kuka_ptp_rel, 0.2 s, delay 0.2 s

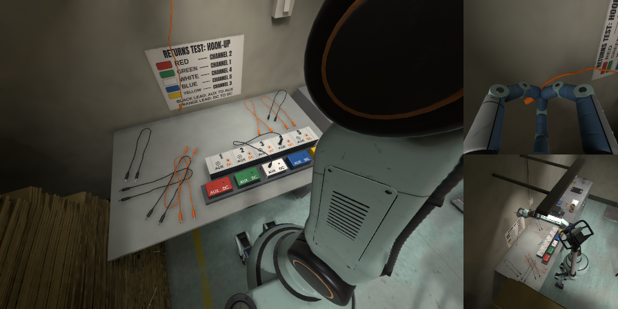R joints -24 9 53 -32 45 -117, 638 169 1525, 94 4 -34, -31 56 -77, 0, tips 0 -8 133, 8 5 131, -5 5 133. Torso joints 268. Base. Camera 39 189 1503, 51 -17 -85, -31 -95 0

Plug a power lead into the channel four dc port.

PTP_REL {A1 -0.51, A2 1.57, A3 -0.88, A4 -0.01, A5 -0.02, A6 1.56}
GRIP(0.0)
